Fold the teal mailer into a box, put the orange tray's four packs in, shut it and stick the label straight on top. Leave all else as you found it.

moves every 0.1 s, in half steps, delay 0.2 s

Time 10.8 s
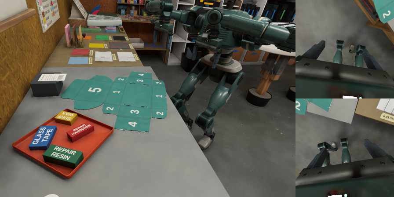C533 R531577526500600500434500575110e511532598 L581576458500600499435500576110e646531422

hold
B500501499
B501503497
B503507494
B505511490
B507514486
B508517484
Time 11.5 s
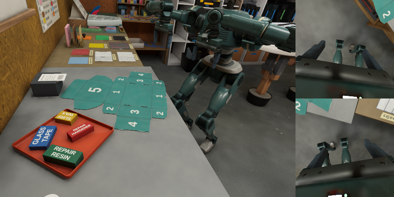C533 R531577525500600500435500576110e512532597 L580576457500600499436500577110e645531420

B509520481
B510523478
B512526475
B513528473
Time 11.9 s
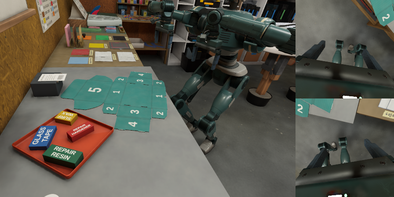C533 R532577522500600500438500579110e517532596 L578576452500600499439500580110e641531412

B514530471
B515532469
B516534467
B517535466
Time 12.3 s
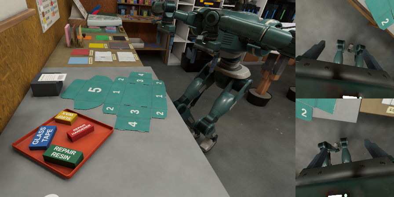C533 R534577518500600500445500584110e524532592 L574576444499600499446500584110e633531400

B518537465
B518537464
B518538463
B518538463
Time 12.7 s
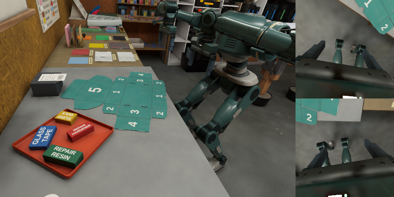C533 R536577512500600500454500589110e533532587 L568576435499600499455500589110e622531384

B518538463
B518538463
B518538463
B517537465
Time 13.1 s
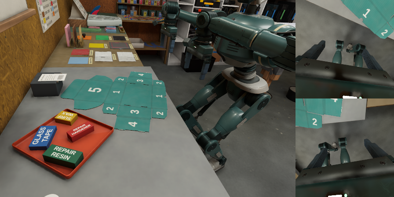C533 R537577505500600500464500593110e543532580 L560576425499600500465500594110e608531368

B517535466
B516533468
B515532469
B514530471
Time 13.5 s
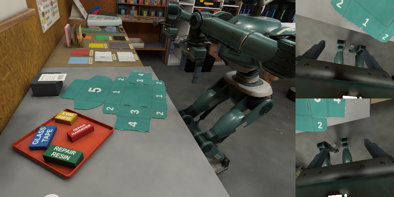C533 R537577499500600500475500597110e551532572 L551576416499600500476500597110e593531355

B513528473
B512525476
B510522479
B509520481
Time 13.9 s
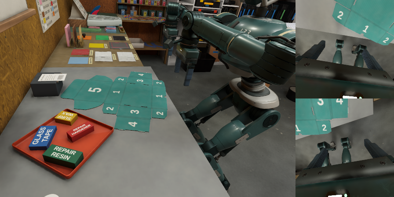C533 R536577493500600500483500599110e557532565 L543576410499600500484500599110e580531345

B507517484
B506513487
B504510490
B503507494
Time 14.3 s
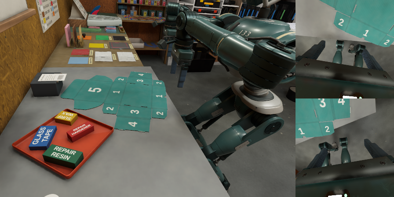C533 R536577490500600500489500599110e561532560 L538576406499600500490500600110e571531339

B502503497
hold
hold
hold
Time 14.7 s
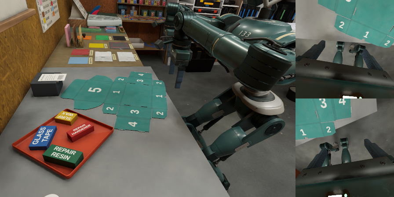C533 R536577488500600500491500600110e562532559 L536576405499600500492500600110e567531337

hold
hold
R496498500492510497460 L494498498509486496460
R491496499484520492460 L486496496520470491460
R486494500473532487460 L477494495530454486460
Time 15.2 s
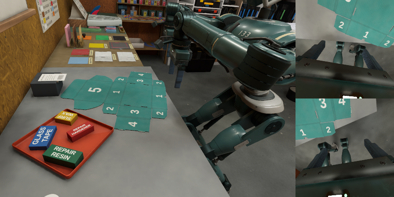C533 R536577489500600500491500600110e562532559 L536576405499600500492500600110e567531337

R479492499465542485460 L472492496540442483460
R478490498460548481460 L470490495543436480460
R478490498460550481460 L469490492545436479460
R477490499458550480460 L469492492544436476460
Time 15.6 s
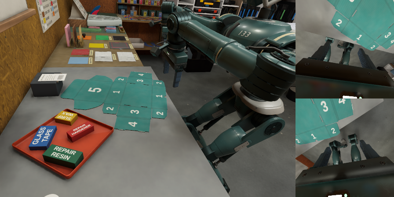C533 R533576489506598480515519597080e567536563 L531574404505597522461482590079e572536332

R477492499459548479460 L469494492542436475460e541520469
R477492499460548477460 L471492493543438473460
R478492498460548477460 L471492493544440471460
R478492498460548474465 L471494493544442469466
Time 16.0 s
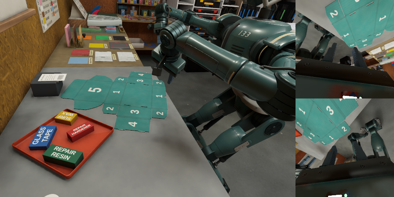C533 R527574488507586449552541575044e576540570 L525573403502584555421468552043e580541325

R478492498461546473500 L471496493543442466500
R477494499461546473500 L471496493544444464500
R478494498461546473500 L471496493545446462500
R478494498462546471500 L471496493545446460500
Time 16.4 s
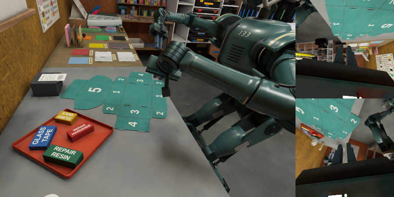C533 R522572488498566425581545537008e584544574 L518571401489562578402481502007e588547320

R476494497462544466500 L472498492546446458500
R476496497462542466500 L474500493546448458500
R477498499462542466500 L474500493545452455500
R477498499463542462500 L474500493546454454500
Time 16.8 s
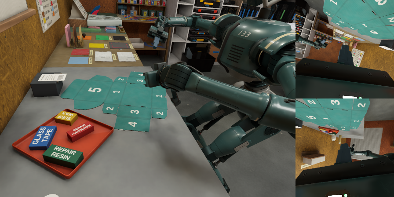C533 R517571488482544412596529495000e591546577 L512570400470539587409517461000e595551317

R478498498464542460500 L474500493546454454500e516496494
R476498497465542461500 L473502490545454452500e513492494
R477500499465540461500 L473502490545456452500
R477502499466540460500 L475506494547456452500
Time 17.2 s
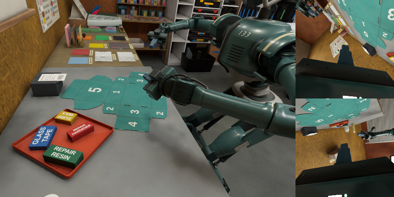C533 R512571488463526411592496460000e595547578 L506571398450522584440561448000e599552316

R478504498468540458500 L477506492546458451500
R481502497473534464500 L479504492540464456500
R484502499479528470500 L483504494533468464500
R485504498479526470500 L484506495530472467500
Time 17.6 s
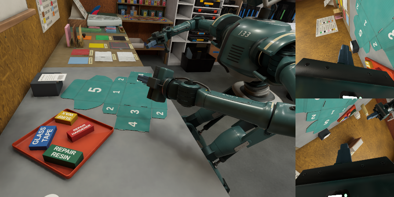C533 R507572488443519420569458441000e596547578 L501571396431517570484591462000e600550315

R483504496477528466500 L483506494533468464500
R481508497477532462500 L482510491536464459500
R479512499477536457500 L480510490539460454500
R479516499477538454500e467480488 L479514489539458449500
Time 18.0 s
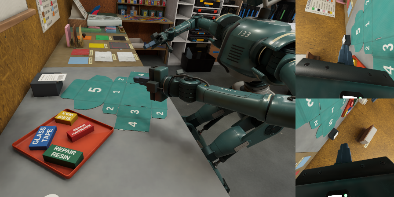C533 R503572487431521430543434438000e593544577 L497573394421521558517598487000e597545316

R478516498479540451500 L479516492539454449500
R479520496482540450500 L480518490539452449500
R479520496485542450500 L481520488538450448500
R479522499488544448500 L481520488533448448500
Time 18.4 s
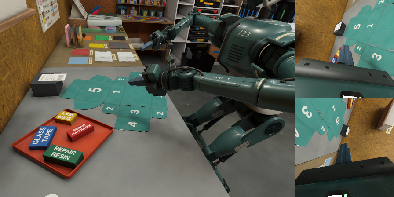C533 R499575487423535447500416445000e586538575 L492575392416536540548584526000e591538319

R481524497493544448500 L485522490531446448500
R483526496495544449500 L487522491531444448500
R483526496497544448500 L488522490528444449500
R485526498502546449500 L488522490525442450500e453476544
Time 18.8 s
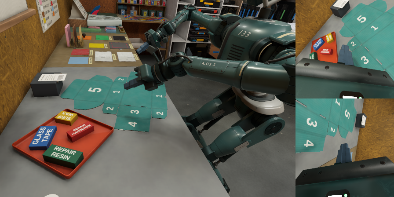C533 R495579487426560468453421461000e573530567 L489579390422560521556550566000e582532325

R488526497502546452500 L490524489522442450500e454480546
R489526498502544452500 L492524490522440450500
R492522497502538459500 L494520494518448457500
R495516497502528471500e470488455 L495516497513460468500
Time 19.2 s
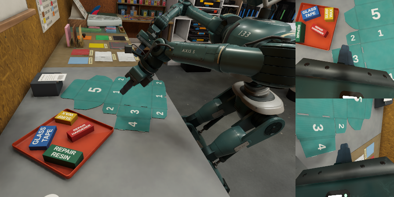C533 R491585486446583490418445484000e560523554 L486584387444583506534516593000e571527334

R498510499501516484500 L498510496507476481500
L498504499503490492500
L500502500501498498500
R500500500500500500500
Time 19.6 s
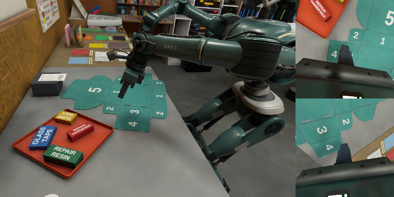C533 R490588486465594501406465503000e553520544 L485588386465594501505501600000e564528342

hold
hold
R494510501 L496508500
R485528502 L487524499
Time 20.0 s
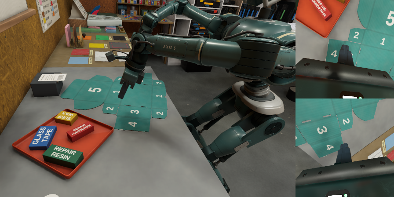C533 R490588486466594501406466504000e553521544 L485588386466594502504500600000e564528342

R470552502 L476548497
R456574505501500498500 L465568495
R456580505 L466570497
R465570503 L473558497e480528523
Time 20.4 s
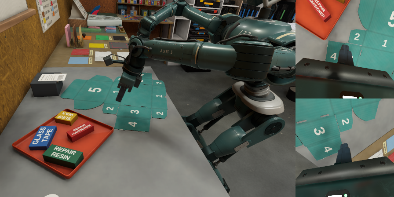C533 R487594486466594501406466504000e551524543 L482593386466594502505500600000e562531343

R479554503e486524484 L485544498e490520515
R489542502 L491538499e495516508
R494536501 L497536501
R499534502 L500532500
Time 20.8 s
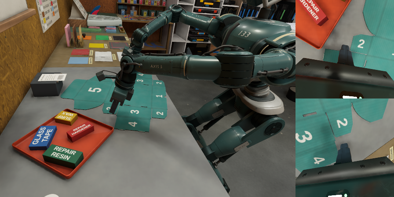C533 R479609487467594502406467503000e546532538 L476606385466594501505500600000e558538348

R500524500 L500522500
hold
hold
R507514500 L515506498
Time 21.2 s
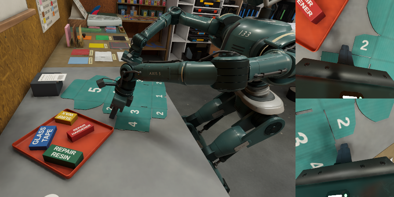C533 R479614487466594502406466503000e546534537 L476612385466594501505500600000e557541349

R513510499498498499500 L533504497500498500500
R521508497499492497500 L553504496500492500500
R525506494499488497500 L563504495499486497500
R518506495499484497500 L560504495499484497500e523482472
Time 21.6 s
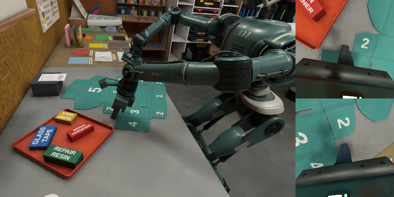C533 R479614487465594502406465503000e546534538 L478612385465594501504500600000e559540346

R509502494499484497500 L550500496499486497500
R506484494499490497500 L527482498
R509464489499496497540 L507464504499498497540
R539462473500500496540e504470498 L504460538502500489540
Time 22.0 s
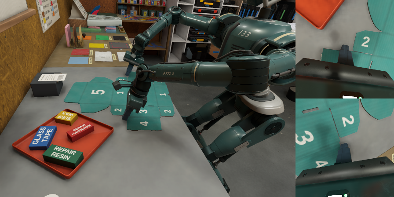C533 R481614487465594498406465493000e547534540 L490612384465594498494500600000e564537340

R579476451500500493540e503470495 L511470576503500481540
R601488439500500493540e499476487 L518486602502500475540
R609496434501500491540e495480482 L523498612501500472540
R611498433501500491540e489484472 L525504613502500471535
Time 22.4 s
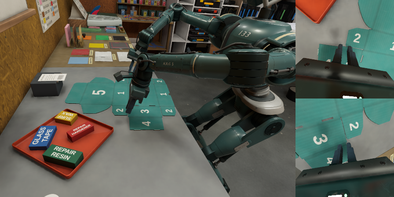C533 R490608480468595498406468492018e548529540 L492605392473596498493500600020e561534344

R609500434501500491540e487486465 L524504608501500472500
R607500436501500491540e485486457 L518502583501500479500
R601498439501500491536 L512502555501500487500
R578498452 L504500527502500494500
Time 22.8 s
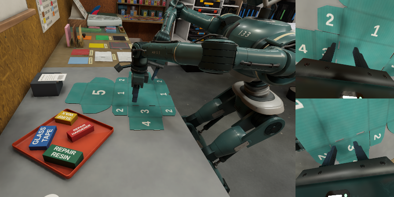C533 R513607466473596498404473492054e546525534 L497605416493600499493500600056e551535363

R553500470500500496500 L501500510
R527500484
L501502498500500500500
hold
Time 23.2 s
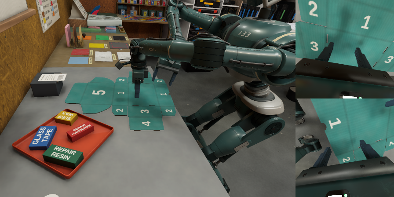C533 R531607455477597499403477492090e543524525 L499605424500600500493500600064e549537370

L500500500
hold
hold
R498512496498498499500 L495508504500498500500
R496526495498496499500 L491518506501496498500
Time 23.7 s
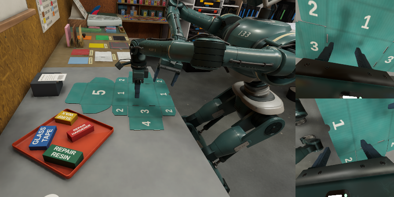C533 R532607455478597499403478492090e543524525 L499606424500600500493500600064e549537370

R495534497 L494528506
R494534498 L499530502500498500500
R488522497 L500528500
R482508498 L500526500
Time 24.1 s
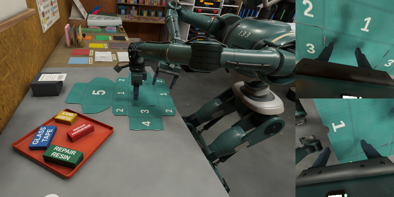C533 R531612454478598498403478490090e542527524 L498610425500600500491500600064e548539372

R482490498 L500516500
R485476498
R482464498
R481458497499500502485e508472505
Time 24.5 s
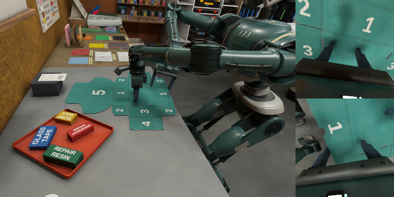C533 R528613454479598498403479490091e541529523 L498612425500600500490500600064e548541372

R477456495e506482502 Le499498502
R473456494499502502460e507478504
R470466495498502499460e505482503
R470480495498502492460
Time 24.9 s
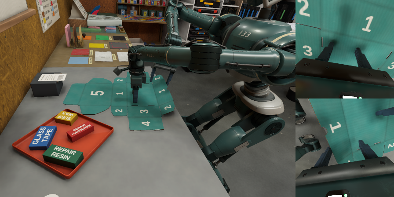C533 R525605454479598499403479489075e543525524 L497612424499600500490500599064e548541372

R481506497501502479460
R491528499504500472460
R496540500502500478500
R496544500501502487500
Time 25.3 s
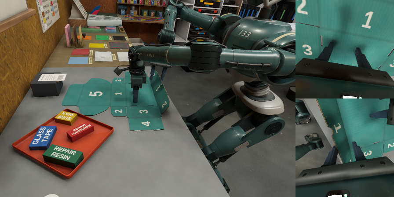C533 R522603453491600499401491490039e543524524 L497612425499600500490500600064e548540372

R497540501500502493500
R497538501499500497483
R503544502
R514550504
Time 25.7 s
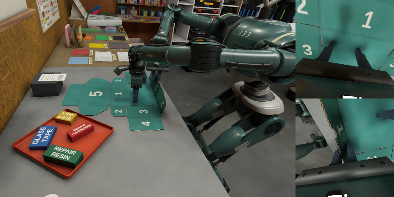C533 R521609452498600499401498490012e541530522 L497612425499600500490500600064e548540372

R523556505e495520490
R523560505e495522490
Re494528491
hold
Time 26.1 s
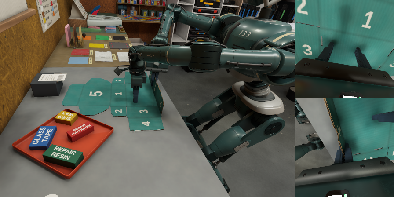C533 R519610452494600498401494488003e541530522 L497612425499600500490500600064e548540373

R522546507
hold
L503510499
R517540506504504486500 L502492497499498497500
R512536503504500486500 L504472486499496497500
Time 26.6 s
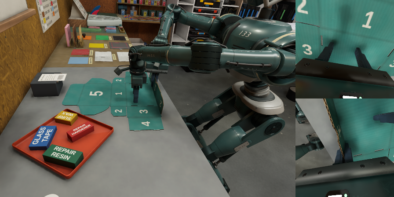C533 R519611452494600498401494487003e540530521 L497612425499600500490500600064e548540373

R508532503 L515458455501494498500
R504528500503498492500 L533462419
L545474396e542470396
L549484389500500500500e556472393
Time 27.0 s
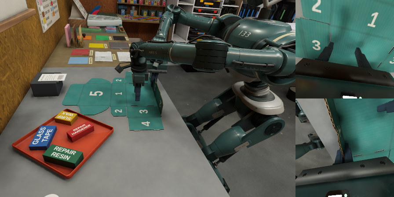C533 R519611452498600499401498486002e540531521 L500606418500600500487500599064e550537368

L551490386
L557492389
L571494403
L587496430
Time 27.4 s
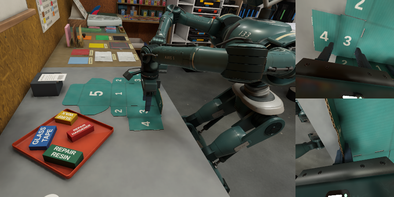C533 R519611452498600499401498486002e540531521 L512602394499600500487500599064e561532345

L589498483e553490453
L573500530
L511502542
L447504542
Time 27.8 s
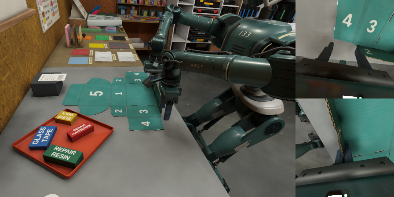C533 R519611452498600499401498486002e540531521 L530601385499600500487500599063e576532329

R506526499 L415504555
L419506572
L444508592e437504573
L466506587e450498568
